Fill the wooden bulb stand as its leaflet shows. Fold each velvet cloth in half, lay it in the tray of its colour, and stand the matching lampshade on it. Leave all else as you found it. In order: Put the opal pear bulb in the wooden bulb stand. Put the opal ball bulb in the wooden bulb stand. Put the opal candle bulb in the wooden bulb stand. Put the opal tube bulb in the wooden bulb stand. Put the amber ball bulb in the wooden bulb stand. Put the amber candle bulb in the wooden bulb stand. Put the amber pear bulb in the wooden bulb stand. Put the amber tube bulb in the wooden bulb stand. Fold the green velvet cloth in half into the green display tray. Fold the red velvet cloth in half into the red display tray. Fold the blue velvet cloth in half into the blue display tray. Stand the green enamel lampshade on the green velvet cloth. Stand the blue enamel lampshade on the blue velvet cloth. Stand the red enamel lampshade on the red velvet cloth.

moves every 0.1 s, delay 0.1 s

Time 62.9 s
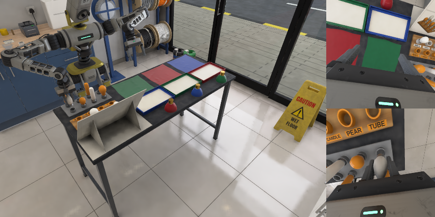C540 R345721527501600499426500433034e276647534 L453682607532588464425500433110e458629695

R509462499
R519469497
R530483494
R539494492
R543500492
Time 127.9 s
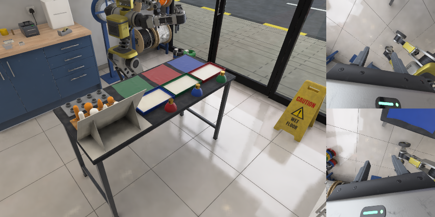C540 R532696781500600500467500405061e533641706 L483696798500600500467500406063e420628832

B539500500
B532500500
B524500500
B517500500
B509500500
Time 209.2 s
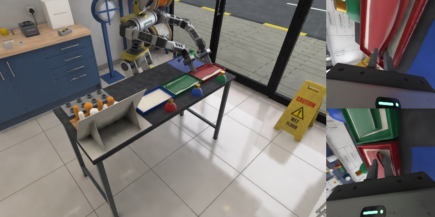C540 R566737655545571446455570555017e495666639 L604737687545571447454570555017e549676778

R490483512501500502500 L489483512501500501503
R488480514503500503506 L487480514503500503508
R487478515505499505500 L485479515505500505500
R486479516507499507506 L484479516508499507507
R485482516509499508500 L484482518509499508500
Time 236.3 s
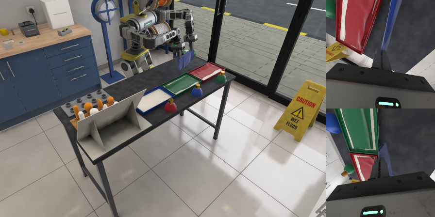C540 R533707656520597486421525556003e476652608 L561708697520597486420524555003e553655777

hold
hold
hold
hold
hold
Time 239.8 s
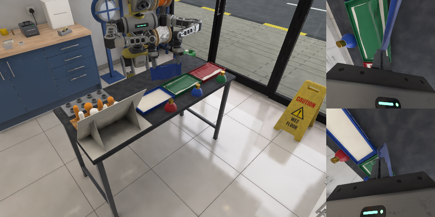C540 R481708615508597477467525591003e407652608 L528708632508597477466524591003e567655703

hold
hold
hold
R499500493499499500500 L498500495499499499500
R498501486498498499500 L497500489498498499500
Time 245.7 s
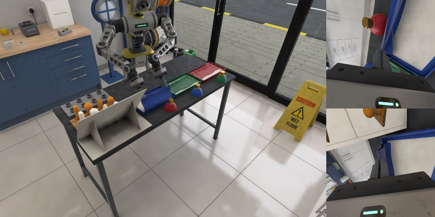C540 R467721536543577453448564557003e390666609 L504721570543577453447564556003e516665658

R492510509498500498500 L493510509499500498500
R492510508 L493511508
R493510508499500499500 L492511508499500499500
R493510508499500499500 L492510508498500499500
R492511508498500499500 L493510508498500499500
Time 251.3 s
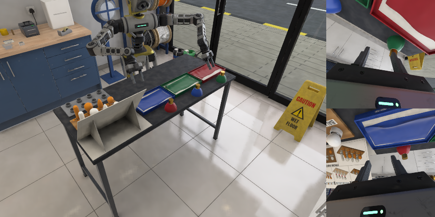C540 R458704559531577444578513561057e373668614 L599715633543582461553512584060e572649722

R504495499504512494500 L537498511505509495500
R504496499503510495500 L531498509504508496500
R503497499502507496500 L523499507503506496500
R502498500502505497500 L516499505502504497503
R501499500 L508500503
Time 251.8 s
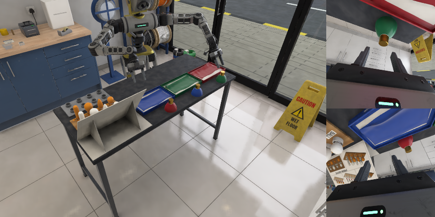C540 R460702559528577443589501545061e376668612 L616714638544581461566501575060e572648725

hold
hold
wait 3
L502504498501501500497
L504509496501501500496
L505514494500500500500
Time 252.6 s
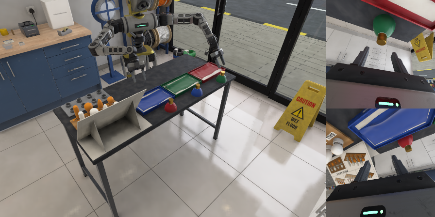C540 R460702559528578444590500544061e377668612 L618715638543581461567500574061e572649725

L506518494
L506520495
L505520495
L503517497
L502514499
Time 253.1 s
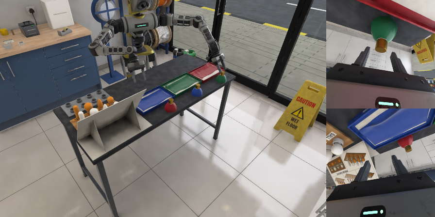C540 R460702559528578444590500545061e377668612 L621725635543582461567500575059e572653718

L501511499
L500509499
hold
hold
L500500500
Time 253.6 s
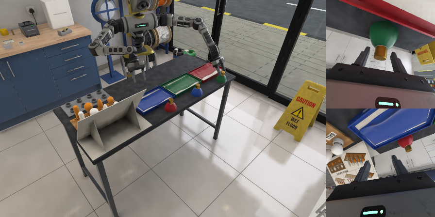C540 R460702559528578444590500544061e377668612 L621730634543581461567500575059e571655716

hold
L500500500500500500492
hold
L500500500500500500492
hold
L500500500500500500492
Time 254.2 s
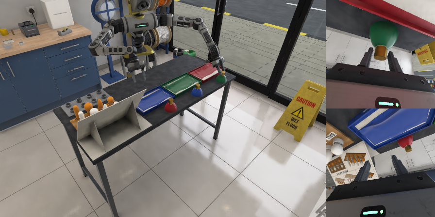C540 R460702559528578444590500544061e377668612 L621730634543581461567500574043e571655716

hold
L500500500500500500492
hold
hold
hold
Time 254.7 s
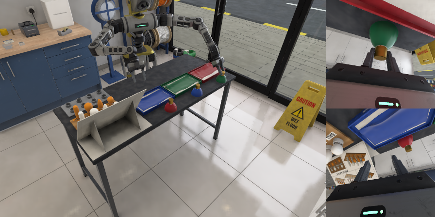C540 R460702559528578444590500545061e377668612 L621730634543581461567500575033e571655716

L500491500500500500492
L500482500
Re500501500 L500472500e501486506
L499466499
L492467497500501500500
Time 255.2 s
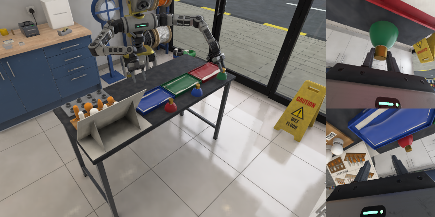C540 R460702559528578444590500544061e377668612 L621721634544581461567500574033e571652718

L483474496500502500500
L475485493500502500500
L468494490500503500500
L465499489500504500500
L465500489500504501500
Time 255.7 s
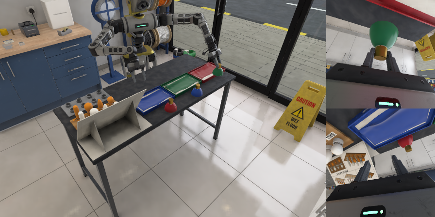C540 R460702559528578444590500545061e377668612 L609712630542581459570499571033e572647721

L465500489500504501500
L464500489500504500500e499496493
L464500490500504500500e498494490
L465500490500503500500
L465501490500503500500
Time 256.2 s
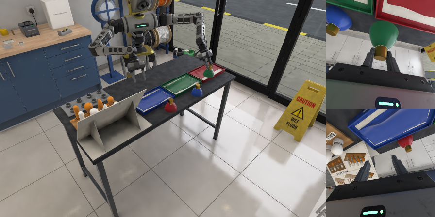C540 R460702559528578444590500544061e377668612 L589712625539581457575500566033e571645718

L465500489500504500500
L465500490500504501500
L465500489500504501500
L465500489500504500500
L465500490500504500500
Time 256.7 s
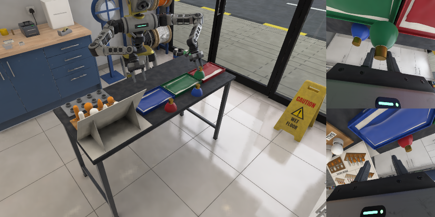C540 R460702559528578444590500544061e377668612 L570712618535582454580500561033e570645711

L465500490500504500500
L465500490500504500500e492496479
L465500490500503500500
L465500490500503500500
L466503490500504500500
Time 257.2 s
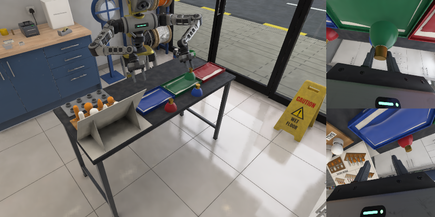C540 R460702559528578444590500544061e377668612 L550712613532581452583500555033e566644700

L469507490500504500500
L479515494
L490520498
L498518500
L500514500
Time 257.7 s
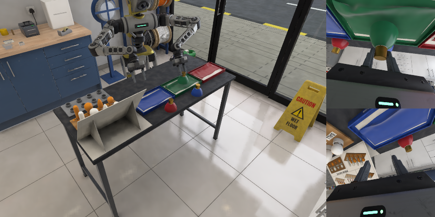C540 R460702559528578444590500544061e377668612 L538719609530582451586500552033e562647691

hold
L500502500
hold
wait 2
L500501500
L500502500
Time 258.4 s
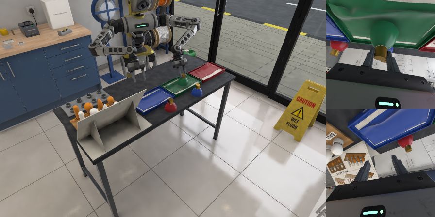C540 R460702559528578444590500545061e377668612 L539722609530581450586500552033e561649690

L499504500
L499505501
L500505501
L500505500
L500505500
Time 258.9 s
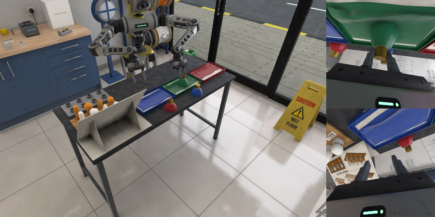C540 R460702559528578444590500544061e377668612 L538724609530582450586500552033e561651690

L500505501
L500505501
L500504500
L500504500
R500500500
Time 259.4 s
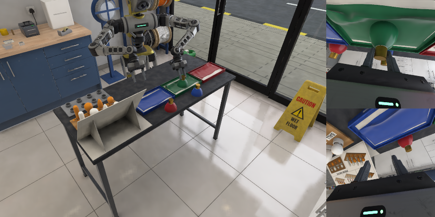C540 R460702559528578444590500544061e377668612 L538726609530581450586500552033e561652690

L500500500500500500500
hold
hold
hold
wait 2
L501501500501500501527
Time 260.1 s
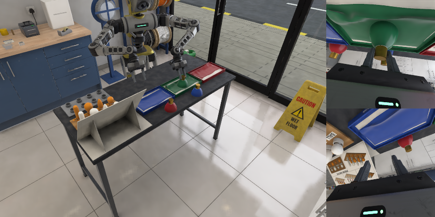C540 R460702559528578444590500545061e377668612 L538726609530581450586500552033e561652690

hold
L500500500500500500500
hold
hold
hold
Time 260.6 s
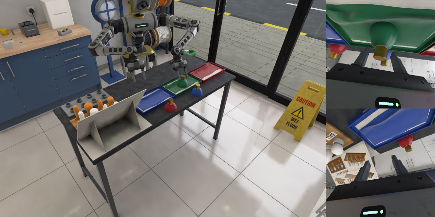C540 R460702559528578444590500544061e377668612 L538726609530581450586500552060e561652690

L498490503
L497479506
R500500500 L497470510
L497466515501499501504
L500472525502498502500
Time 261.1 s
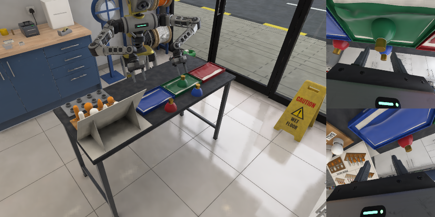C540 R460702559528578444590500544061e377668612 L537716613530581450586500552060e563648692

L504481535504497503503
L507487539505496503500
L508489541505496503503
L508491541505496503500
L508491542505495503503e508495535
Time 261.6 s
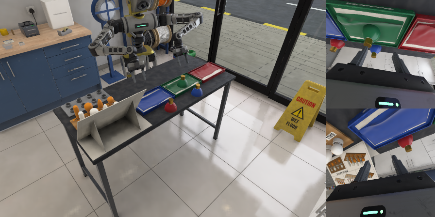C540 R460702559528578444590500545061e377668612 L540707633528586458582501557070e569642708

L508490542505495504500
L507490541505496504504
L508491541505496503500
L508491541505496503500
L507492537504496503500
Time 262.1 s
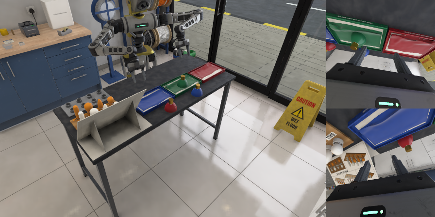C540 R460702559528578444590500545061e377668612 L544701656525591468577501564077e572642729

L505493530504496503503
L504495523504497502500
L503496516
L502499508501499501500
L501500502
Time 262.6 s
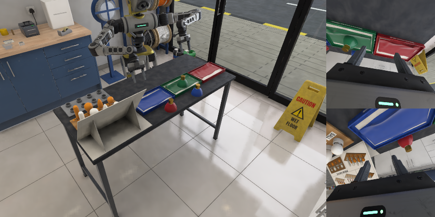C540 R460702559528578444590500545061e377668612 L546698670523594474574500567080e570647745

hold
L500500500
B500500501
B500500507
B500500519
R501500500 B500500533
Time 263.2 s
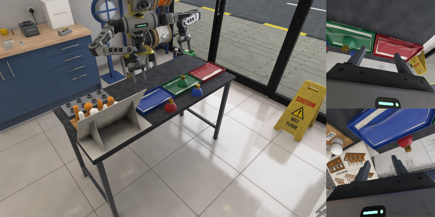C540 R462702559529578444589500545061e378668612 L546698671523594475573500568080e570647747

L501500501 B500500545
R501500501 B500500555
R501500501 L500500501 B500500563
B500500569
B500500572
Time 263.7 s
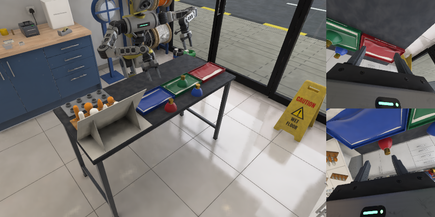C540 R490702565538578450579500561061e398668602 L553698691527594479559500580080e562647770

B500500572
B500500570
B500500565
B500500558
B500500548
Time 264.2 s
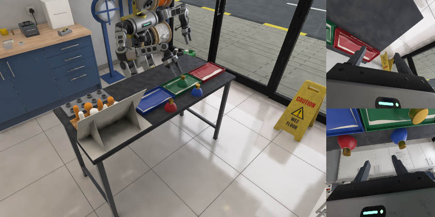C540 R530702584550578462560500580061e431668594 L556698722532594487535501593080e543647801

B500500537
R500500499 B500500524
R499500499 L500500499 B500500511
R499500499
R499500499 L500500499
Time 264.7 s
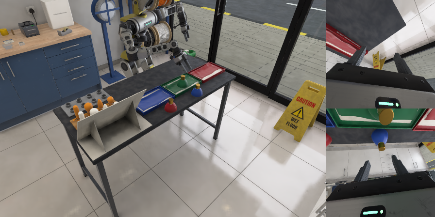C540 R545702596555578469550500587061e446668594 L555698736533594491524501597080e532647813

hold
hold
R505505497
R511510494
R517515492499500499500
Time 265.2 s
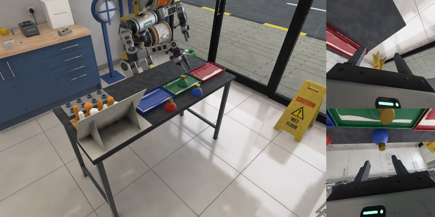C540 R546703595555578469550500587061e447668594 L555698735533594491524500597080e533647812

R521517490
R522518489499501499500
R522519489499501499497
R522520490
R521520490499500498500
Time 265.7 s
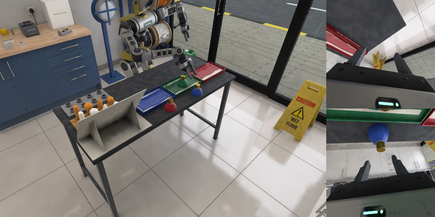C540 R557712590555577467551500586058e455672599 L555698735533594492524500597080e533647812

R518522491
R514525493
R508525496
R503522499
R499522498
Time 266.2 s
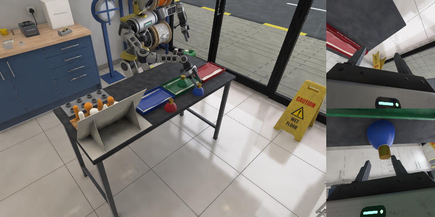C540 R566724586557575467550500586058e463677605 L555698735533594491524500597080e533647812

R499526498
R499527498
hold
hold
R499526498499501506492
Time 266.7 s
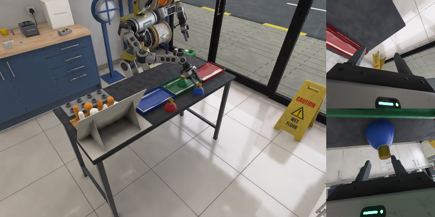C540 R566724586561573468550497587057e462678605 L554698736534594491524501597080e533647812

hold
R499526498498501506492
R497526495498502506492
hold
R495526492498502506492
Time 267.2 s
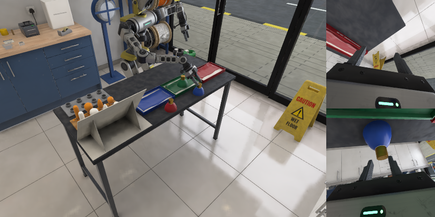C540 R567724587561572469549496587043e462678605 L554698736533594491524501597080e533647812

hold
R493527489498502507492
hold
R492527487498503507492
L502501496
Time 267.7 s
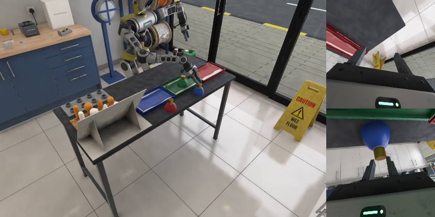C540 R568724588562572469548496587032e463678605 L554698736533594491524501597080e533647812

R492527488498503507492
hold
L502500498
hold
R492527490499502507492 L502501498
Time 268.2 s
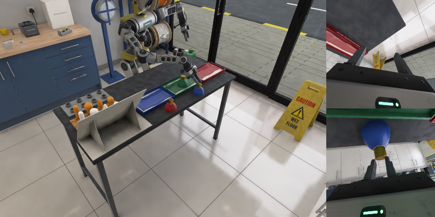C540 R568724588562572469549496587026e463678605 L554698736533594491524501597080e533647812

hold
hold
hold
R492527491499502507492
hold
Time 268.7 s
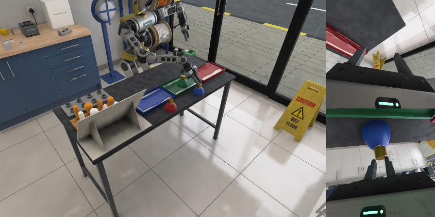C540 R568724588562572469549496587023e463678605 L554698736533594491524501597080e533647812

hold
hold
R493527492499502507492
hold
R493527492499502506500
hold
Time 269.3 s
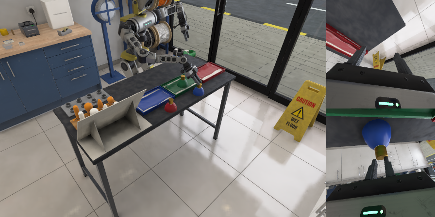C540 R568724587561572468549497587021e463678605 L554698736533594491524501597080e533647812

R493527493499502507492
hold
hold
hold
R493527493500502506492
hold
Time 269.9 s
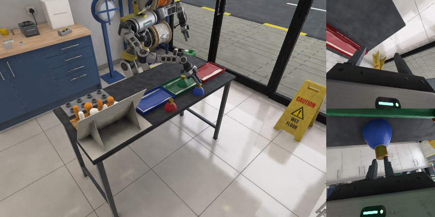C540 R568724587561572467550497587019e463678605 L554698736533594491524501597080e533647812

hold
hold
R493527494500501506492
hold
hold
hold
